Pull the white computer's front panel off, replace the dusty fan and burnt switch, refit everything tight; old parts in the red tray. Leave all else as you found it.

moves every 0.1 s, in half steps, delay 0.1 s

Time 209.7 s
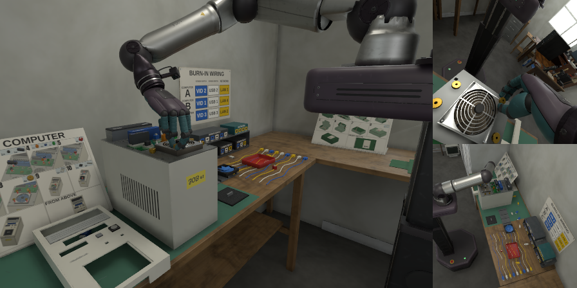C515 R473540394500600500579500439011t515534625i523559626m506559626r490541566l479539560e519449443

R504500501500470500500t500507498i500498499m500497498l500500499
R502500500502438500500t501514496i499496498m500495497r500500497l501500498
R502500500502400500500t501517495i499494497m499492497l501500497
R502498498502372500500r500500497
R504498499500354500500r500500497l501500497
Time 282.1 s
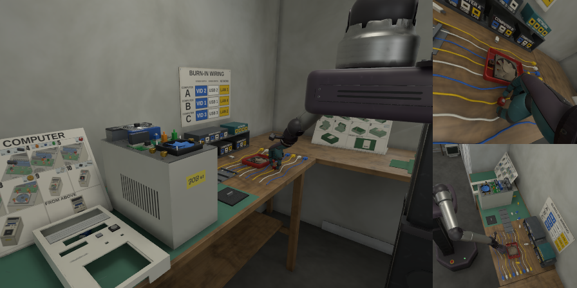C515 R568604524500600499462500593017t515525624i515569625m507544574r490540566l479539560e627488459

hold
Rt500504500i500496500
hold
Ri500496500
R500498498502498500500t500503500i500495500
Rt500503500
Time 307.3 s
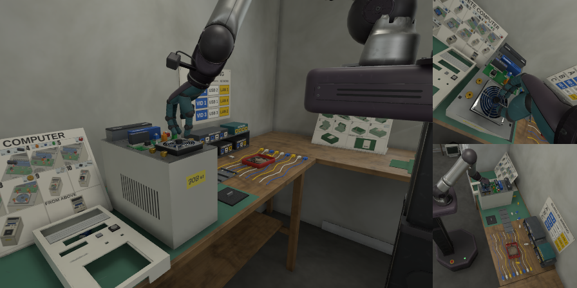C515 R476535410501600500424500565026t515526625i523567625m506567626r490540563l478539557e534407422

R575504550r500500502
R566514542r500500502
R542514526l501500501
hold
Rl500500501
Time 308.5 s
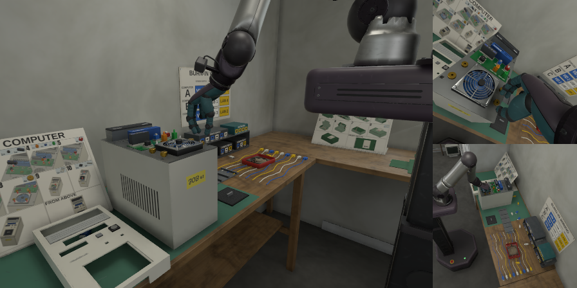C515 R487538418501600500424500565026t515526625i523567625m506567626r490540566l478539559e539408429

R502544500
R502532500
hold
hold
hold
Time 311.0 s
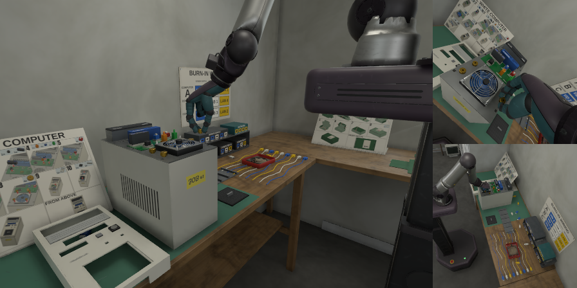C515 R486535417501600500405501531009t515536624i524559625m507559625r490541558l478541553e548405433

R507496485500354502500t501512496i499494498m499494498r500501498l500501498
R507498485500350502500
R506498487500350502500i499493497r500501499e560592608
R504500487500350502500m500494497r499502499
R504498487498350502500
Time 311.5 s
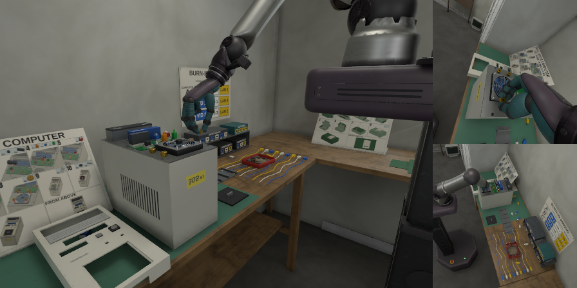C515 R486535413501600501422501437008t516536624i524558625m506558625r490542556l478542551e562418452

R503500484498350502500
R501500484498350500500
R501500484498350500500
R500500486498350498500
R500500488500348498500
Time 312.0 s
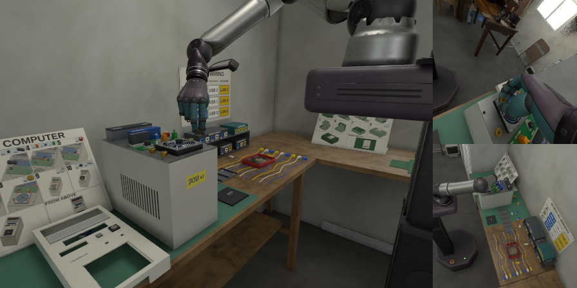C515 R487535410500600500512500401008t516536624i524558625m506558625r489543556l478542551e550435459

R501500492500348498500
R501502494500348500500
R501504496500352498500
R500508498500370498500
R500512498500394498500
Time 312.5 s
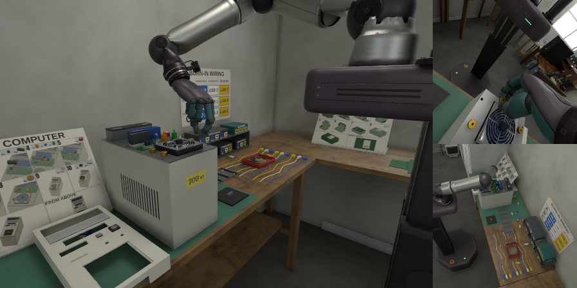C515 R486536410499600500590500457008t516536624i524558625m506558625r489543556l478542551e530441450

R500510498500430498500
hold
hold
hold
hold
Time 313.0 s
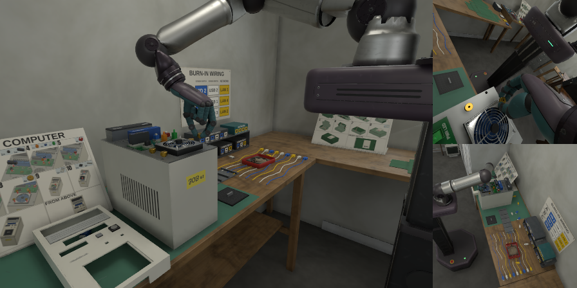C515 R486537409500600500599500486008t516536624i524558625m506558625r489543556l478542551e525442446

hold
R504502501
R504504503
R504506503498500502500
hold
R502506500
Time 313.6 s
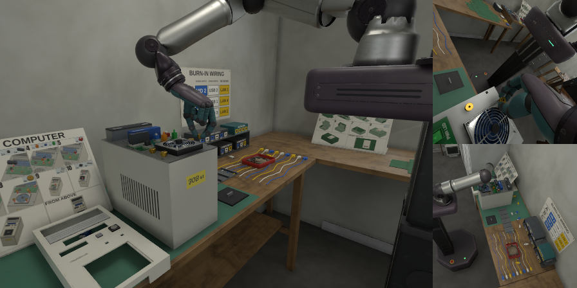C515 R486538410500600499599500486008t516536624i524558625m506558625r489543556l478542551e525443447

R502508498
R502508498
R502508500
R502506500
hold
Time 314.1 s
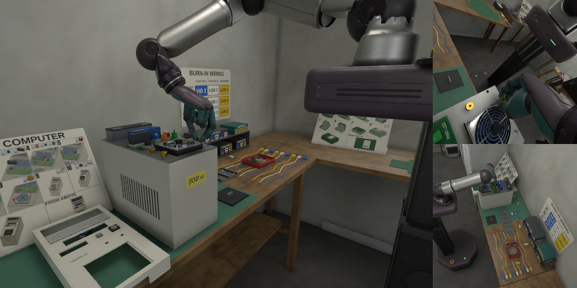C515 R486539410500600499599500486008t516536624i524558625m506558625r489543556l478542551e525444447

R504502501t500510497i498495499m500495498
Rt499508497m500496498
Ri499495499
hold
Rt500508498
hold
R502500500500504500500
R502500500502528500500
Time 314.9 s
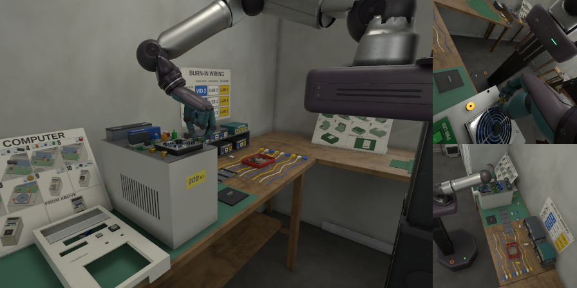C515 R486540410500600499599500485008t515535624i524558625m506558624r489543556l478542551e525444447

R502500500502560500500
R504500501502596500500
R504500501500624500500t501511496i498495498m500495498e570498553
R504500501500642500500t501512496i498494498
R504500501498650500500t501513496m500494498
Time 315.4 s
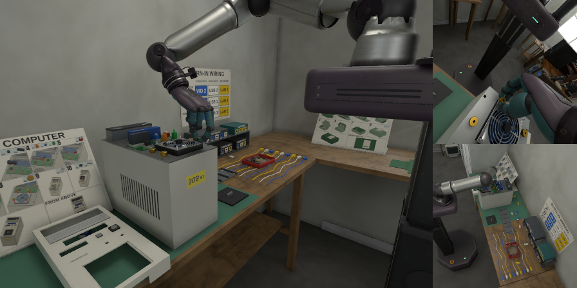C515 R486540410500600501573501431008t515536624i523558625m506558624r489543556l478542551e534443454

R504498501498652500500
R504498499498654502500
R504500499500654502500
R504500499500654502500
R504500499498654502500
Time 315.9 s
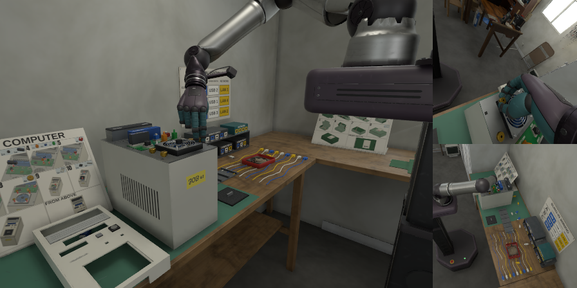C515 R487540410500600501478501403008t515535624i523558625m506558625r489543556l478542551e554433460

R504500499498652502500
R504500499500648502500
R504500499500644502500
R504498499502638502500
R504498499502634502500e416436398
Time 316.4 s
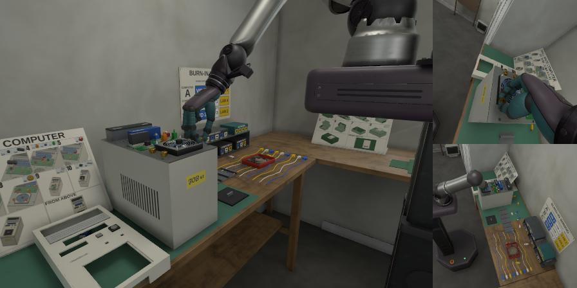C515 R487540409501600499406500466008t514535624i523557625m506558625r489543556l478542551e555416448

R502498498502632500500t503514495
R502500498502634500500e400474399
R502500500504638499500
R502500498504640499500e403506414
R502498498504642499500
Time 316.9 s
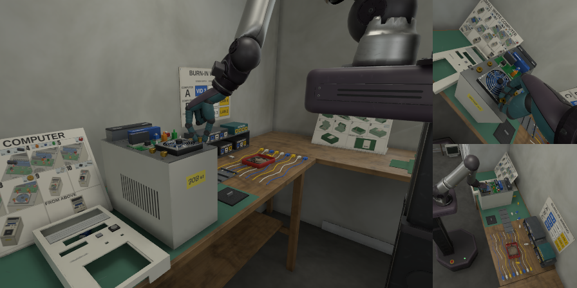C515 R487540409499600499416500555008t515535624i523557625m506557625r489543556l478542551e536410429

R502498498502642498500
R502500498502644498500
R502500498500648498500
R503500496500650498500m500497498e439554489
R503498496500652498500
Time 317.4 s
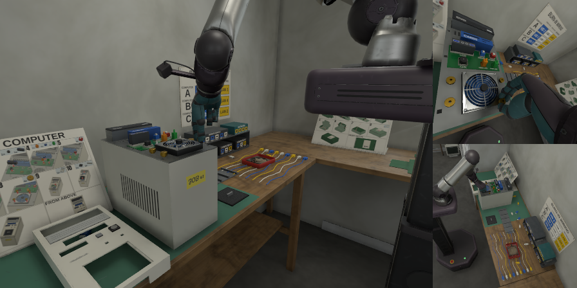C515 R486540409499600500500500600008t515534624i523557625m506556624r489543556l478542551e523417421

R500500498498652498500
R500500498498654500500
R500500498498654500500
R502498500498654500500
R502498500498652500500
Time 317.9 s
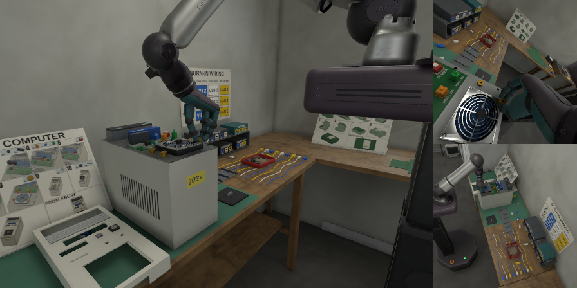C515 R486540409499600501586500550008t515534624i523557625m506557624r489543556l478542551e517426426

R502500500498652500500
R502500500498652500500e542548595
R502500500498650502500e569564626
R502500502498636502500e586574635
R502498502498614502500e589570619
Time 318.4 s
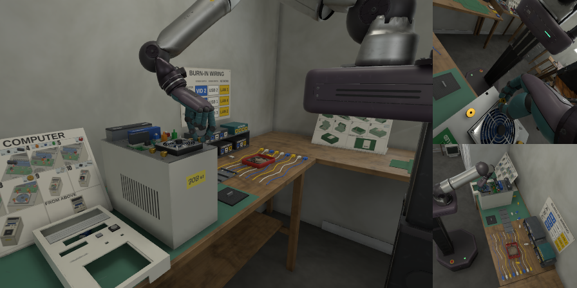C515 R486540410500600501589500454008t514534624i523557625m506558624r489543556l478542551e526435444

R502498500498578500500
hold
Rt505515495i500496498m500495498
R500500500500506502500
hold
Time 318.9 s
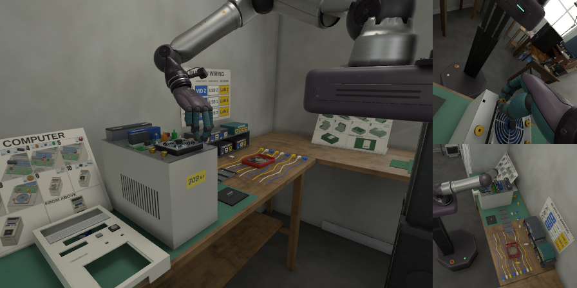C515 R486540410501600500568499427008t514535624i524557624m506558624r489543556l478542551e534441453

hold
R504498501500500500500
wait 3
Rt504512496i499497499
R502500498499494504500t502505499i499499500m500498500e504518511
R502498498499468504500t500499500i500501500m500501500e489528504
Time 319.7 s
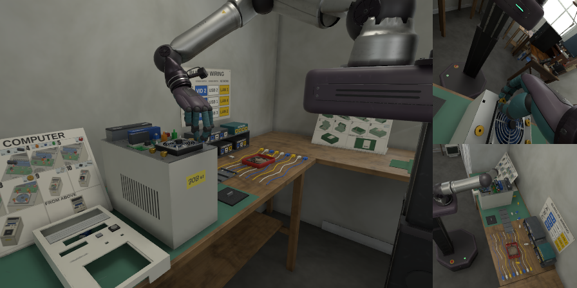C515 R486540410502600500567499426008t514535624i524557624m506558625r489543556l478542551e534441453

R502498498499436504500t500497500i500503500m500503500
R500496498500398502500t500496500i501505500m500505500
R498494498500370502500m500504500
R497492495500352500500e431482431
R498490498500342500500i500501500
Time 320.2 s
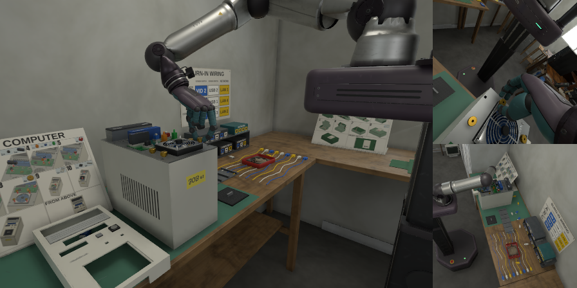C515 R487540410500600500596500472019t514529624i524562625m506563625r489543556l478542551e526444448

R498492498500340500500r500499501l500500501
R500494498500338500500t501500500i500502500m500501500r500498504l500498504
R500496498500338500500i500502501r500499503l501497504
R500498498502338500500i500502501m500501500r500498506l501499503
R500498498502338500500t500499500i500502501r500500504l501498503
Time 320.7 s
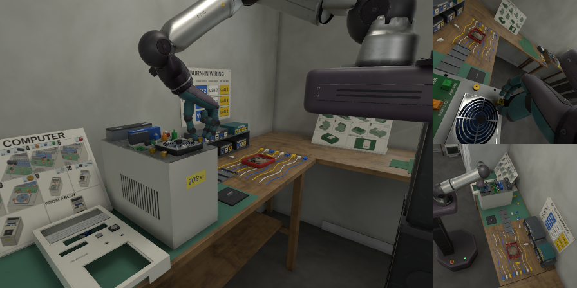C515 R487539410500600499570501571020t515529624i524564625m506564625r490542559l478540554e521436438

R500498498502338500500r500500504l501498503e535450500
R500498498500340500500r500501503l501499503
R503498496500340500500r500500502
R503498496500340500500r500500502e587448537
R505498495500338500500r500499501l500500501
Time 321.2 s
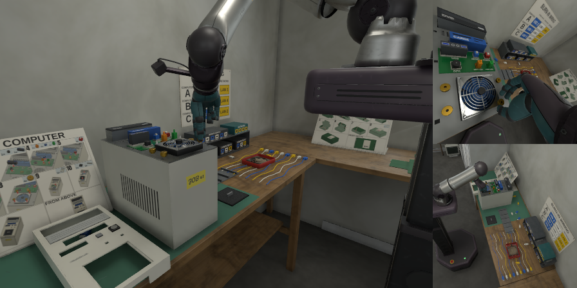C515 R486539410500600500471500596022t515528624i524565626m506565625r490541565l479539558e531425441

R507498495500338500500r500499501e619456551
R507498495500340500500
R509498497500342500500l500501501
R507498497500346500500
R506498499500348502500
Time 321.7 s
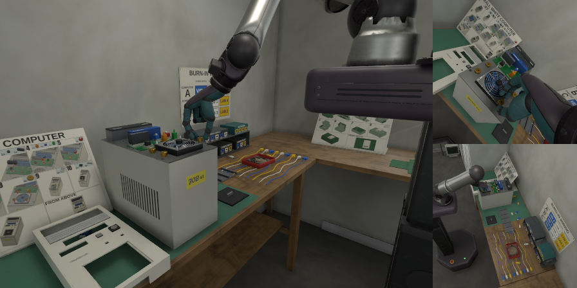C515 R486539409501600500402501520022t515528624i524565626m506565625r490540566l478539559e552417448

R506498501500350500500
R508500503498348500500e512514514
R508500503498344500500e481526513
R508498503498342500500e457540513
R506498503498340500500
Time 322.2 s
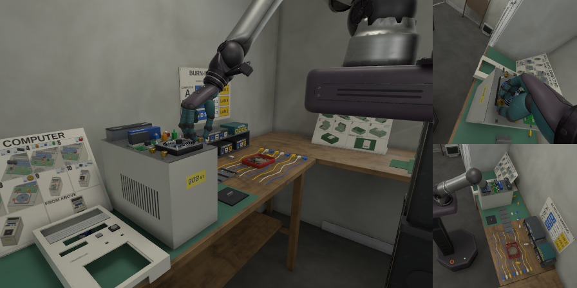C515 R486539409500600501432500426022t515528624i524565626m506565625r490540566l478539560e554419450

R503498505500340498500
R503500505500340498500
R502500502501338496500
R502502502501338496500
R502502502501340496500
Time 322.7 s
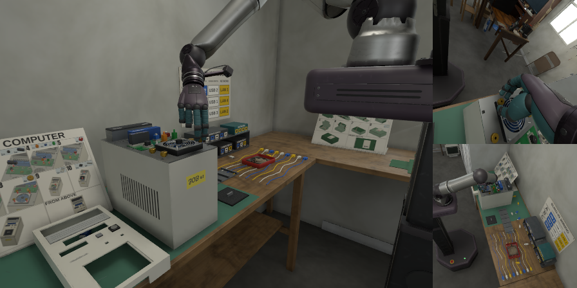C515 R487539409499600500533501406022t515528624i524565626m506565625r490540566l478539560e537430449

R500504500502344498500
R500504500502358498500
R500502498502380498500
R500500500501418496500
hold
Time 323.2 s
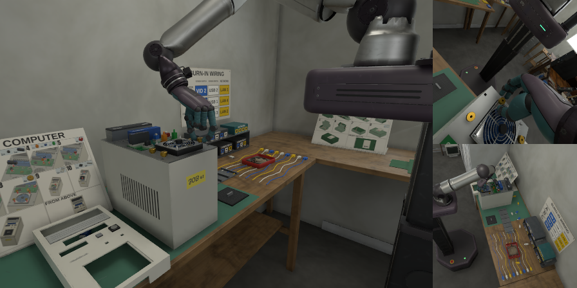C515 R486540409499600500596501473022t515528624i524565626m506565625r490540566l478539560e523434439

hold
hold
hold
hold
Rt500505500i500494500m500496500
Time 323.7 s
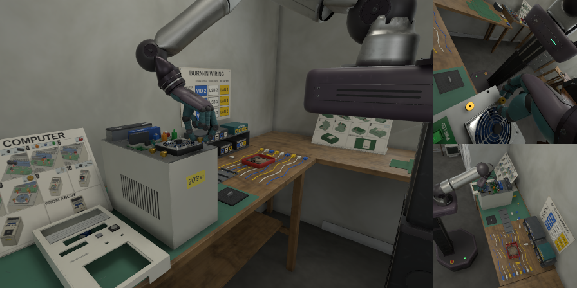C515 R486540409501600500599499486022t515528624i524565626m506565625r490540566l478539560e521434438

hold
R504500501t500505500i500493499m500496500
R504500501500498502500t500505500i499493499m500496500
Rt500504500i499498499m500496500
R502498500500504502500t500499500m500496500
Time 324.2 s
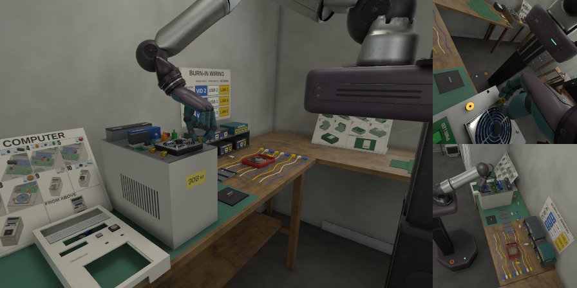C515 R486540409500600500599500487011t514534625i524559626m506559625r490540566l478539560e521434438

R502498498500530500500t501502499i499498499m501500500
R502498500500564500500t501508498i499494499m500498499r500500499l501500499
R504500501500602500500t501514496i499492498m500496498r500500497l501500497
R504500501500630500500t502516495i499491497m499494497
R504498501500648500500t502510497i499493498m499496498r500500497l501500497
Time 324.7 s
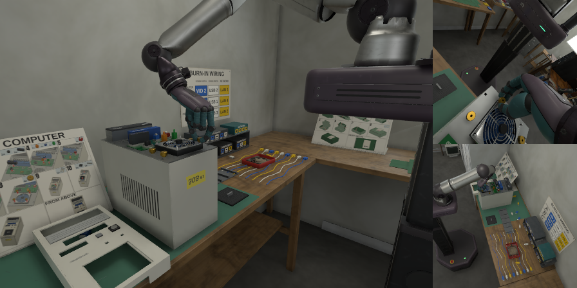C515 R486540409500600501584500445009t513535624i524558626m506558625r490540564l479539557e527434443

R504498501498656500500t503512497m500495498r500500497l501500498
R504498501498658502500t503513496i498493498l500500498
R504498501498660502500t504515495i498492497m500495498r500500497l500500498
R504498501500660502500l500500498
R506498499498660502500r500501497l500501498
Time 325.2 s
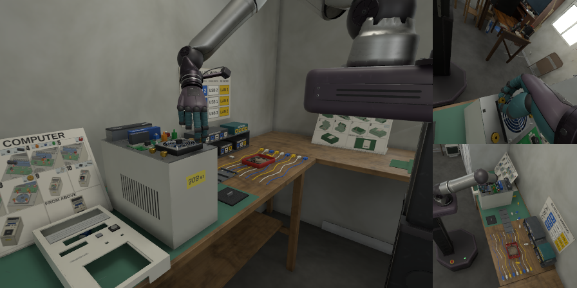C515 R486540410500600501493501400008t513535624i524558626m506557625r490540560l479539554e545426452

R506498499500660502500l500501498
R506498499498658502500
R506498499500656500500t505515495m500497498r500501498l500501498
R507498497500652500500e511488494
R505500497502650500500
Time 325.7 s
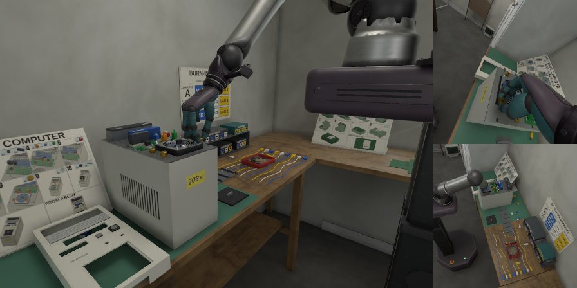C515 R486540410500600499409500458008t513534624i524557625m506556624r490541557l478541551e556418451

R507500497502650500500m500498499r500502499
R505498497502652500500
R505498497502654500500e391538471
R505498497502656500500
R503498496504656501500
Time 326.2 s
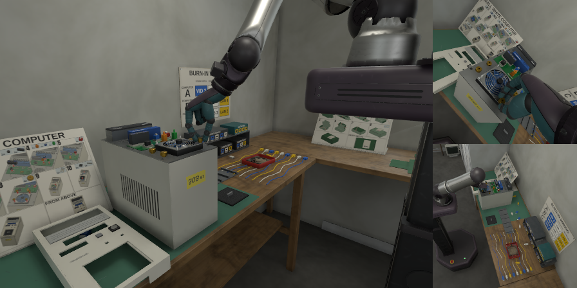C515 R487540410500600498418501557008t513534624i524557625m506556624r490543556l478541551e542424448

R503498496504658499500t506516495e381556451
R501498496504658499500
R501498496502660498500
R501498496502660498500
R500498498500660498500e453560490
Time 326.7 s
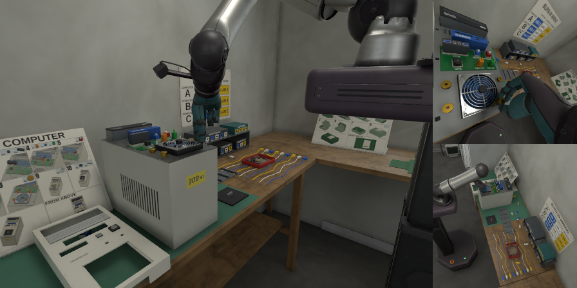C515 R487540409499600500512501599008t513534624i524557625m506556624r490543556l478541551e523434440

R500498498500658498500t507516495
R500498500500658498500
R500498500500660500500
R502498500500660500500e517540540
R502498502500660500500
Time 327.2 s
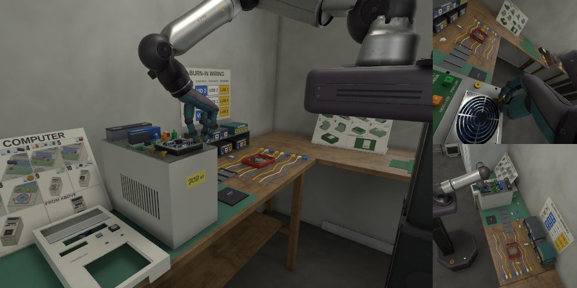C515 R486540409499600500593500537008t514534624i525557625m506557624r490543556l478541551e521443443

R502498502500660500500
R504498503498656500500
R504498503498642500500
R504498503498620500500
R504498503498582500500
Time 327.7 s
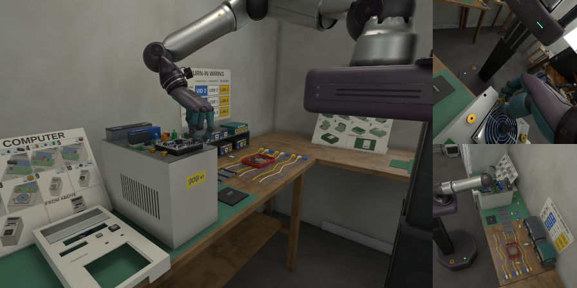C515 R486540409500600500581500441008t514534624i524557625m506557624r490543556l478541551e532446454

hold
Rt507516495i497491497
hold
hold
hold
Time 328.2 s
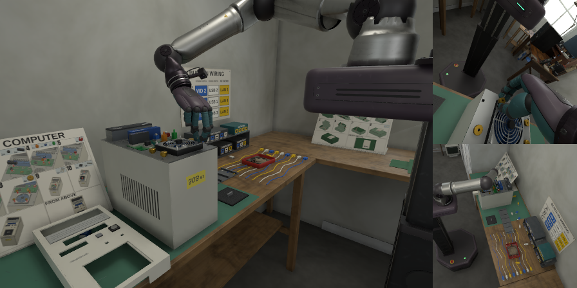C515 R486540409500600500568500427009t515534624i523558626m506557624r490543556l478541551e536445456

R504498501
hold
hold
hold
R506498501500500500500t504510497i499494498m500498499
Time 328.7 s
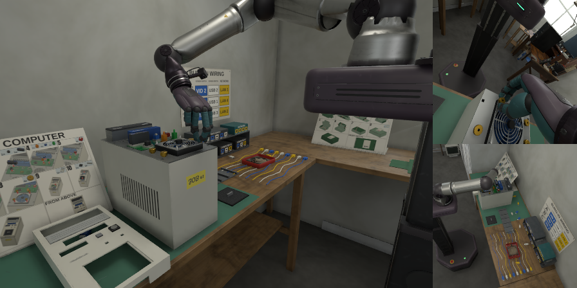C515 R486540409500600500568500427009t515534624i523558626m506557624r490543556l478541551e536445456

R506498501500496500500t501502500i500499500m500499500
R506498501502470500500t500498500i500502500m500502500
R506498501502436502500t500497500i500504500m500504500
R504496501500398502500t501495500i500508500m500507500r500499501l500499501
R500494498500370500500t501495499i500506499m500507500r500499502l501498503
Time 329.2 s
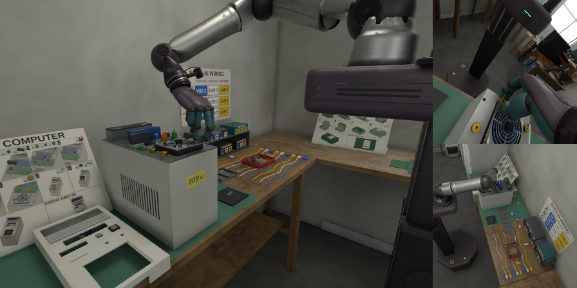C515 R487540410500600500584500446017t514530625i524562626m506561624r490543556l478541551e531445453

R500492498500352498500t501497500i500503500m500504501r500498506l501498505
R501492496502344498500t500500499r500499504
R500492498502342498500t500501500r500497504
R500494498502340500500r500498503l500500502
R502496500500340500500r500499503
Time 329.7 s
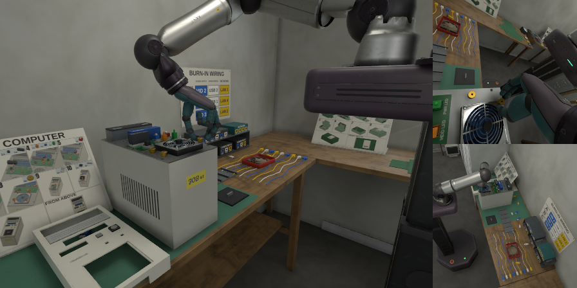C515 R487539409499600500590500544023t515528624i523565626m506565625r491539562l479539556e521442442

R502496498500338498500r500500502l500500502e503460480
R502498498502340498500r500500502
R502498498502340500500r500500502l500500502
R502498498502340500500
R505498497500340500500r499501501e570444528
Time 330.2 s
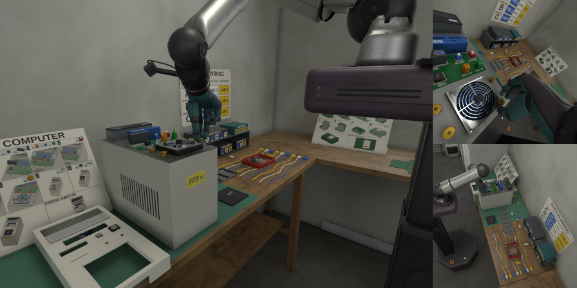C515 R486539410500600500503500600022t515528624i523565626m506565625r491539566l478539559e525433440

R507498497500340500500
R507498497500340500500e609450549
R507498497500340500500
R507498495500340500500e632456547
R509498497500340500500
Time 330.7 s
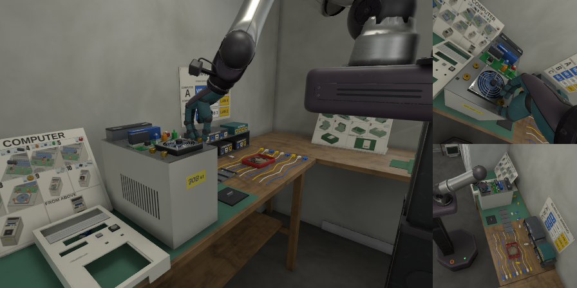C515 R486539410501600500414500550022t515528624i523565626m506565625r490540566l478539559e544422448

R509498497500342500500
R508498501500344502500
R508498501498346502500
R508498503498346500500
R508498503498346498500e469514501
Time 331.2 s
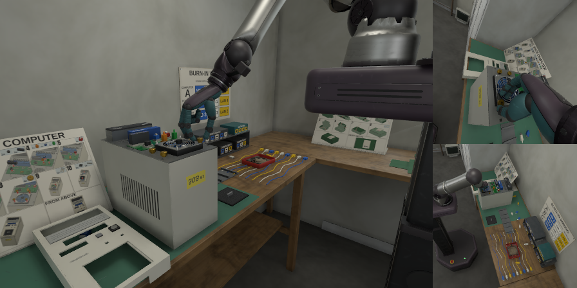C515 R486539409499600501414500450022t515528624i523565626m506565625r490540566l478539559e556417450

R508498503498344498500e445528501
R508498503498342498500
R506498503498340498500
R505500505500340498500
R504500503500340498500
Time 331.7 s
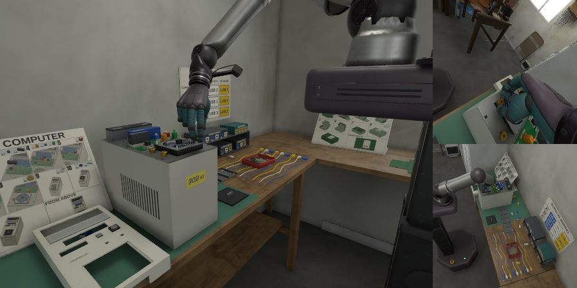C515 R486539409499600500502500400022t515528624i523565626m506565625r490540566l478539559e544425450

R502502502500340498500
R502504500503342496500
R500506500503346496500
R500504500503360496500
R500502500503380496500
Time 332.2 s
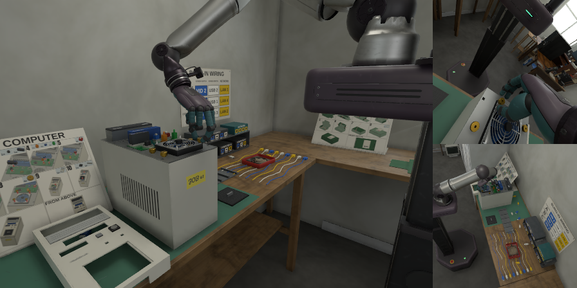C515 R487540409499600500588501452022t515528624i523565626m506565625r490540566l478539559e526433441

R502500500500418498500
hold
hold
hold
hold
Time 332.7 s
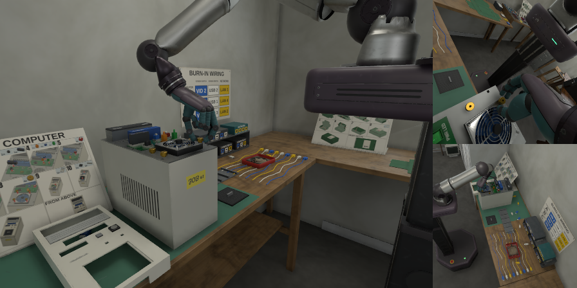C515 R486540409500600500599500486022t515528624i523565626m506565625r490540566l478539559e521433437

hold
Rt500505500i500493500m500495500
hold
Ri500493499m500495500
Rt500504500i500493499m500495500
Rt500499500i500498500m500495500
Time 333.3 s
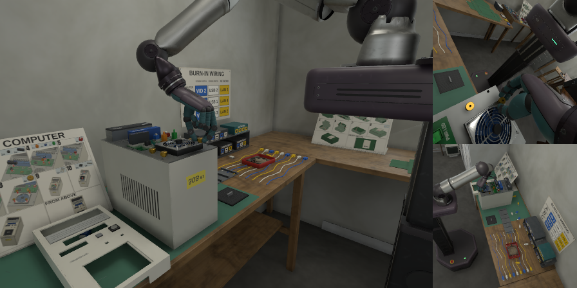C515 R486540409500600500599500486013t515532624i524559626m506560625r490540566l478539559e521433437

R502500500502504500500t500499500m500494500
R502500500502530500500t500505499i499497499m500499499
R502500500500562500500t501511497i499494498m500497498r500501498l501500498
R502500502500602502500t501515496i498492497m500495496r500500497
R504498503500630502500t501510497i499493497m500496497l501501497
